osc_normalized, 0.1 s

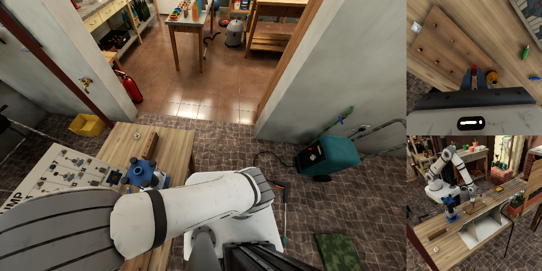R -79 478 73, 0 -1 -100, 80 60 0, 11. Base. Camera -9 147 788, 52 -3 -85, -5 -100 0

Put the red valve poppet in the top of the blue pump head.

[0.003, 0.000, 0.065, 0.000, 0.000, 0.000, 0.85, 0.000, 0.000, 0.000]
